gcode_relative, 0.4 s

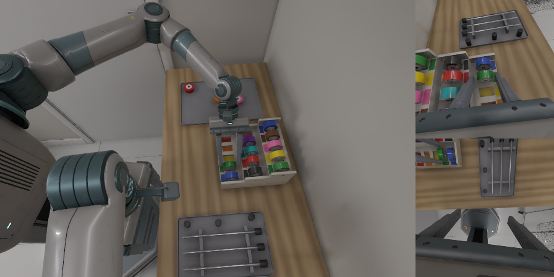R 443 -5 1061, 0 0 -100, 0 -100 0, 128. L 627 224 874, 11 -61 -78, -98 -17 -1, 55. Base. Camera 600 -58 1556, -8 47 -88, 99 11 -3

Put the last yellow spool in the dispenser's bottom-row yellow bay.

T2 G91 G1 X-11.6 Y58.0 Z31.3 A15.6 B1.0 C-1.8 S55.0
